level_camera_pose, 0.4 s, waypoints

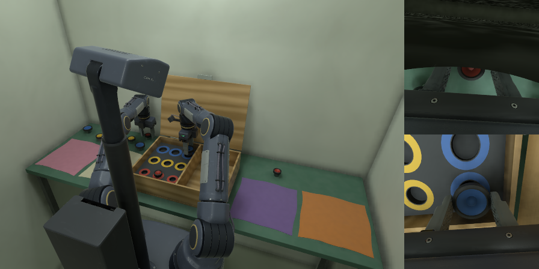R -65 743 1038, 0 100 0, 34 0 94, 53. L -310 817 1273, 3 100 8, 94 0 -33, 58. Base. Camera 846, 0 54 84, 100 0 0
R484686509500600500534500594053 L422704568503600508594500467058 B500500500

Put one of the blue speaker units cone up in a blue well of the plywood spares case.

R483686509500600500534500594047 L423704568503600508594500466058
